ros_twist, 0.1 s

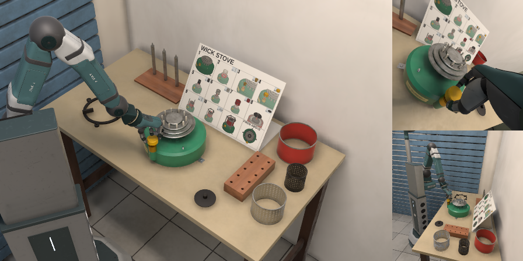R 69 -427 132, 0 0 -100, -1 -100 0, 22, tips 15 21 124, 15 72 125, 6 45 63. Base. Camera -1193 -173 1427, 68 -23 -70, -32 -95 0

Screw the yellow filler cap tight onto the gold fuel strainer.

twist: {linear: {x: -0.001, y: 0.003, z: -0.010}, angular: {x: 0.00, y: 0.00, z: 0.00}}
gripper: {position: 0.007}
thumb: {thumb_x: 0.000, thumb_y: 0.000, thumb_z: 0.000}
index: {index_x: 0.000, index_y: 0.000, index_z: 0.000}
middle: {middle_x: 0.000, middle_y: 0.000, middle_z: 0.000}
cmd_vel: {linear: {x: 0.000, y: 0.000}, angular: {z: 0.00}}
